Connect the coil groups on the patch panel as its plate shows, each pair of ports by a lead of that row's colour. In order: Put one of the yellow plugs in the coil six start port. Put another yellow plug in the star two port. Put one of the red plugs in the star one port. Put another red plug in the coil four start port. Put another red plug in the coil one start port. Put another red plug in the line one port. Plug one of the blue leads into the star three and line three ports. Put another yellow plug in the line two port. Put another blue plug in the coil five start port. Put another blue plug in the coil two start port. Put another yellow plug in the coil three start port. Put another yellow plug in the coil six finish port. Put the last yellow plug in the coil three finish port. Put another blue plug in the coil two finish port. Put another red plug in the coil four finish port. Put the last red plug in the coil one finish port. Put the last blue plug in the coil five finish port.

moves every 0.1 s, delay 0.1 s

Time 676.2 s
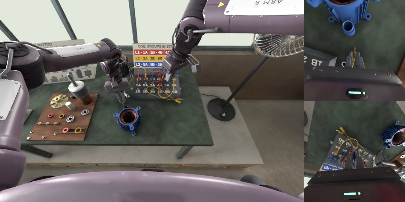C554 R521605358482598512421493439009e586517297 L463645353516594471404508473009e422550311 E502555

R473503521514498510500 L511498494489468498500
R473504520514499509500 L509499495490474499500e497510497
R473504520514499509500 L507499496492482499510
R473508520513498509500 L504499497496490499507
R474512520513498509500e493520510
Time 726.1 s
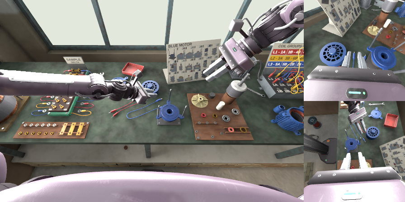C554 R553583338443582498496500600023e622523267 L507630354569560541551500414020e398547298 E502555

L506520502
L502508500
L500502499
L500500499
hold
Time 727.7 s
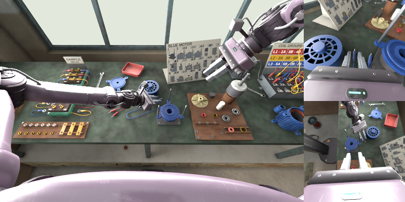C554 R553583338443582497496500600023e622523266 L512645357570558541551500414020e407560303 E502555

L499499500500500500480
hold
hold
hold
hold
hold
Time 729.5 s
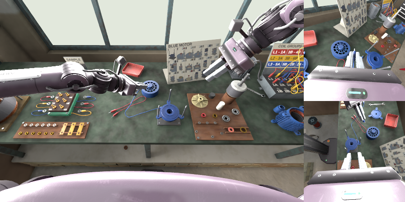C554 R553583338443582497496500600020e622523267 L493608352567560544566480428008e385542283 E502555

R500499499 L474446496488486494500
L478445497488487493500
L482443498488486493500
L486442498489486493500
L490440498489486493500
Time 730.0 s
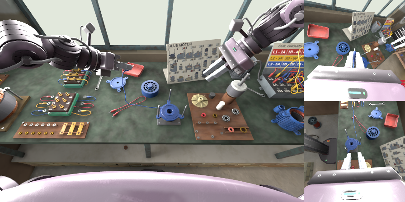C554 R553583338443582497496500600020e622523267 L479576350562562548578455457008e378536268 E502555

R498499499 L492440498489486493500e505479500
R488500499500498501500 L490441499490486493500e506477500
R475501499499496502500 L486443498490486492500
R460502499498493504500 L477446497489486492500
R448503500497491506500 L469450496489485492500
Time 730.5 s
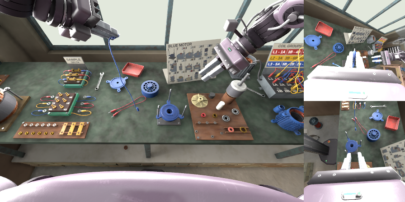C554 R547583338442581495493501600020e620523270 L473547350558563552579440485008e379528267 E502555

R444503501498491506500 L463455495490484491500
R444503500498491506500 L458460494490485491500
R444503499498491507500 L455464493490486491500
R444503500498491508500 L455467492491486492500e500492490
R445503501498491508500 L459472493492487493500e501490490
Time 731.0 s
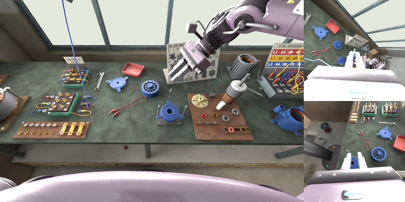C554 R518585338435574480475504597020e609524286 L453523347554564555566428519008e380525263 E502555

R445503500499492508500 L464475494494489494500e503486491
R445502500499492509500 L472480496495491496500e504484489
R446504501499492509500 L479485497496493497500e504485488
R448510501499493508500 L486489498498495498500e503489491
R449517501499495507500 L492493498499497498500e502493495
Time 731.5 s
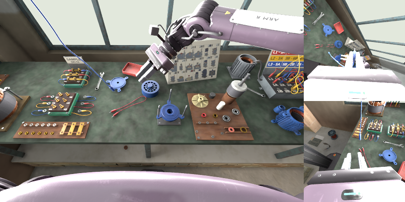C554 R487587339430563466459503591020e590531302 L435511344550565557552425539008e381518256 E502555

R455528501500497505500 L497497498
R462537501500498504500
R469544501
R474549501
R478551501
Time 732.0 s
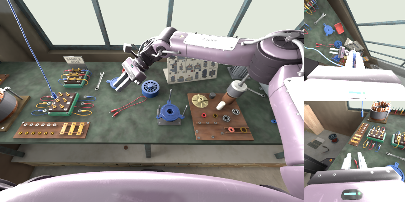C554 R464604340427556460452501588020e570544310 L432510344550564558550424542008e381517254 E502555

R482552501
R488551501
R493547500
R497535500
R500521499
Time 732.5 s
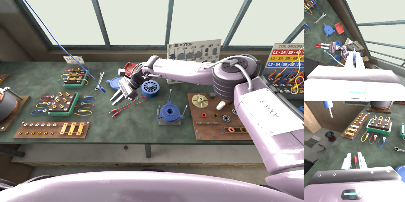C554 R454632340427556460453500588020e555560310 L432510344550564558550424542008e381517254 E502555

R502510499
hold
hold
hold
hold
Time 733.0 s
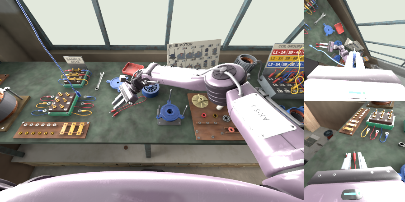C554 R454638340427556461453500588020e553563309 L432510344550564558550424542008e381517254 E502555

hold
R502498499 L503499498
L504499498
hold
hold
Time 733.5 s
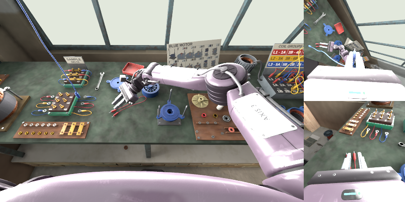C554 R454638341427556461453500588020e553563309 L433510344550564558550424542008e381517254 E502555

R501499499
hold
hold
hold
hold
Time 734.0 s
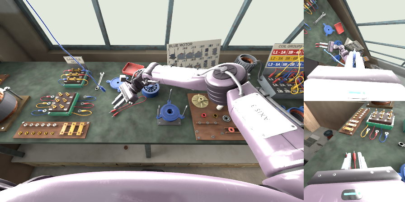C554 R454638341427556461453500588020e553563309 L433510344550564558550424542008e381517254 E502555

hold
hold
hold
hold
hold
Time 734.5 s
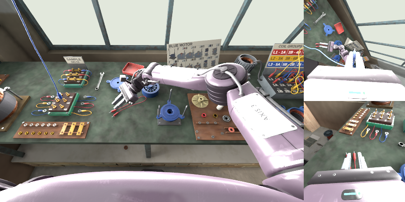C554 R454638341427556461453500588020e553563309 L433510344550564558550424542008e381517254 E502555

hold
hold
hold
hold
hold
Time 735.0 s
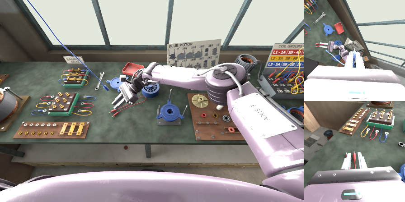C554 R454638341427556461453500588020e553563309 L433510344550564558550424542008e381517254 E502555

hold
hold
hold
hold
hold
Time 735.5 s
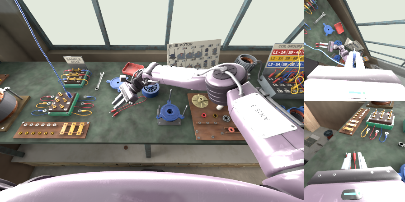C554 R454638341427556461453500588020e553563309 L433510344550564558550424542008e381517254 E502555

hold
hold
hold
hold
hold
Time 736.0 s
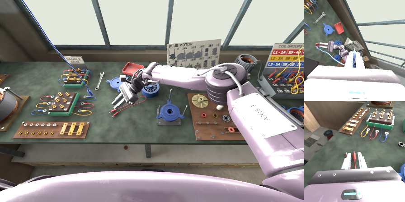C554 R454638341427556461453500588020e553563309 L433510344550564558550424542008e381517254 E502555

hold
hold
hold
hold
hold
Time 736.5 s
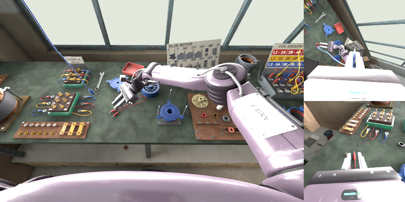C554 R454638341427556461453500588020e553563309 L433510344550564558550424542008e381517254 E502555

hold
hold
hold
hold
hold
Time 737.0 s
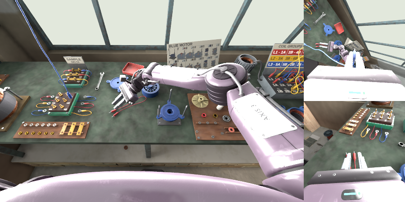C554 R454638341427556461453500588020e553563309 L433510344550564558550424542008e381517254 E502555

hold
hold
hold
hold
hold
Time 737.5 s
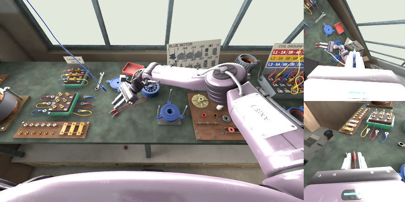C554 R454638341427556461453500588020e553563309 L433510344550564558550424542008e381517254 E502555

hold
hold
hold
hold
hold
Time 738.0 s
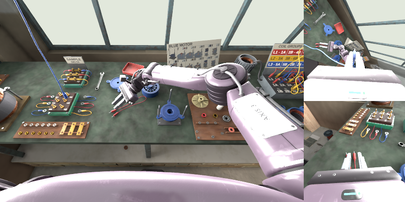C554 R454638341427556461453500588020e553563309 L433510344550564558550424542008e381517254 E502555

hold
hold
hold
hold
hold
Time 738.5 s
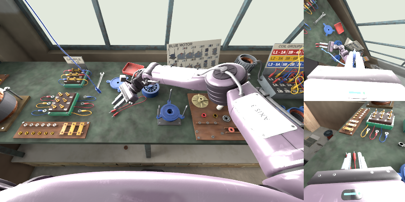C554 R454638341427556461453500588020e553563309 L433510344550564558550424542008e381517254 E502555

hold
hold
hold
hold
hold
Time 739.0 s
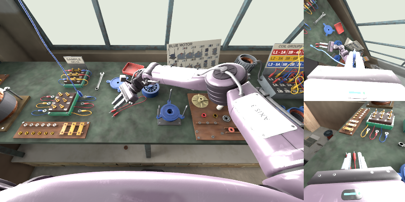C554 R454638341427556461453500588020e553563309 L433510344550564558550424542008e381517254 E502555

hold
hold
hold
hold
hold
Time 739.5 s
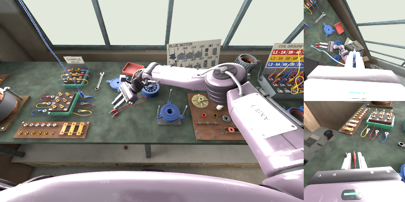C554 R454638341427556461453500588020e553563309 L433510344550564558550424542008e381517254 E502555

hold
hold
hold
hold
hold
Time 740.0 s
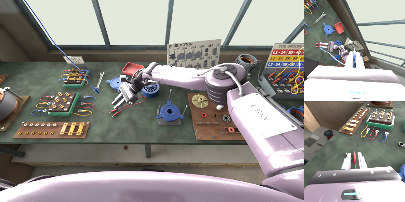C554 R454638341427556461453500588020e553563309 L433510344550564558550424542008e381517254 E502555

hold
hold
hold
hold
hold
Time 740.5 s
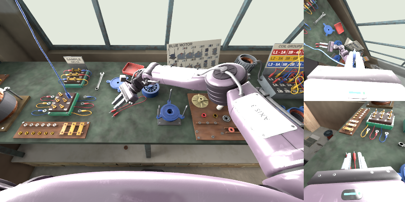C554 R454638341427556461453500588020e553563309 L433510344550564558550424542008e381517254 E502555

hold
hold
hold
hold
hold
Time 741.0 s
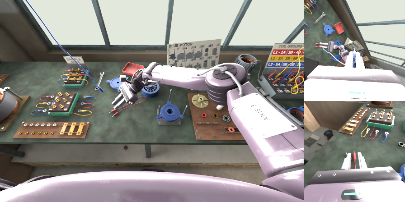C554 R454638341427556461453500588020e553563309 L433510344550564558550424542008e381517254 E502555

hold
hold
R498504497500500500495
R496509495
R495513494500499500500
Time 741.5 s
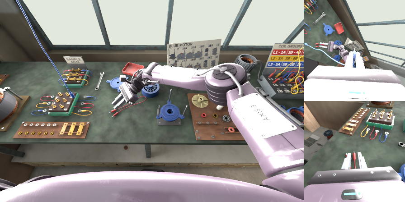C554 R454638340427556461453500588020e552563309 L433510344550564558550424542008e381517254 E502555

R496514496
R497511497
R500508498
R501503498
hold
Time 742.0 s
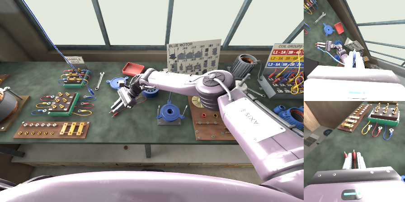C554 R452645339427556460452500588015e548568308 L433510344550564558550424542008e381517254 E502555

hold
R501500498500500500484 L501499499
hold
hold
hold
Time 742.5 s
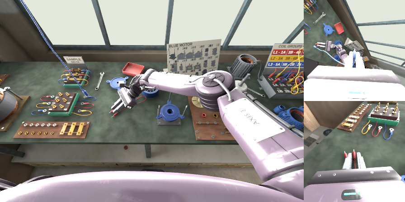C554 R452645339427556460452500588011e548568308 L433510344550564558550424542008e381517254 E502555

R501500498
hold
hold
hold
hold
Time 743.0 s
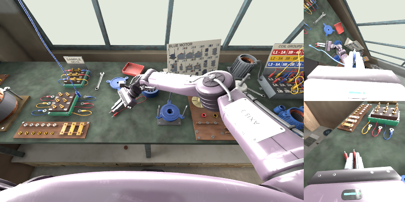C554 R452645339427556460452500588007e548568308 L433510344550564558550424542008e381517254 E502555

hold
hold
hold
hold
hold
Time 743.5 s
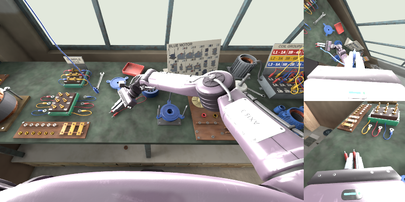C554 R452645339427556460452500588007e548568308 L433510344550564558550424542008e381517254 E502555

hold
hold
hold
hold
hold
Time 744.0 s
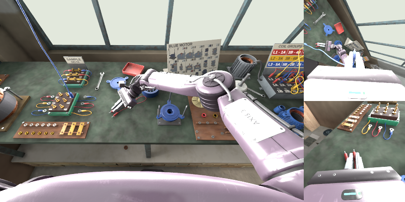C554 R452645339427556460452500588007e548568308 L433510344550564558550424542008e381517254 E502555

hold
hold
hold
hold
hold
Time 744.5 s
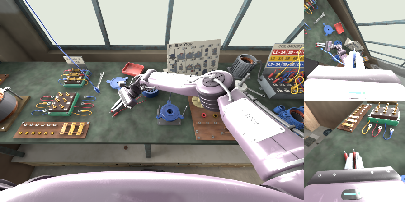C554 R452645339427556460452500588007e548568308 L433510344550564558550424542008e381517254 E502555

R501490498
R502478498500501499500
R504461499499503497500
R506450499497506495500
R508444499496509493500
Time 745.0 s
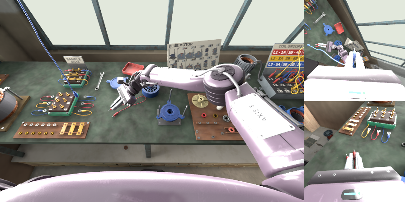C554 R452636339427557462454502589007e553562310 L433510344550564558550424542008e381517254 E502555

R510444498494511491500
R511445498493512490500
R511446498493514490500
R511446499494516490500
R512446499494516490500
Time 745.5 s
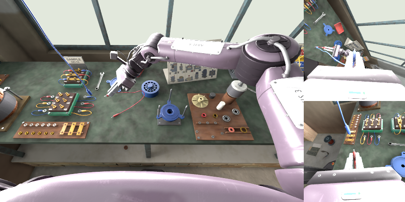C554 R457607338430566471477517596007e567543310 L433510344550564558550424542008e381517254 E502555

R513446499493516491500
R513446499493517491500
R513446499494518492500
R513446499495517493500
R513446500495517493500
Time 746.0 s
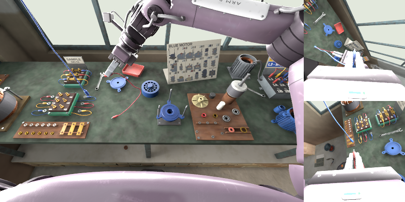C554 R463577339435575485512530595007e574527306 L433510344550564558550424542008e381517254 E502555

R513447500495517494500
R514447500495517495500 L502499498
R515446500496518495500 L504498499499500500500
R515446500496518495500 L507498499
R516447501496517496500e488466478 L510498498499499500500
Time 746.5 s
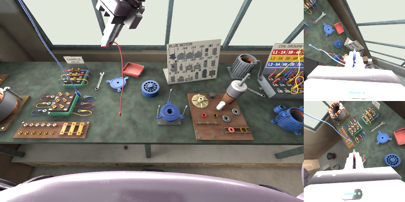C554 R471548340441581499546535582007e574511299 L434509344550565557550424542008e382516254 E502555

R518449501497517497500e490464473 L512498498499499500500
R523450501497519497500e492464467 L515498499498499500500
R530454501497520498500e497467465 L518497499498499499500
R536459502497520499500e501473466 L521497499498499499500
R543466503498521499500e507479469 L524497499497498499500
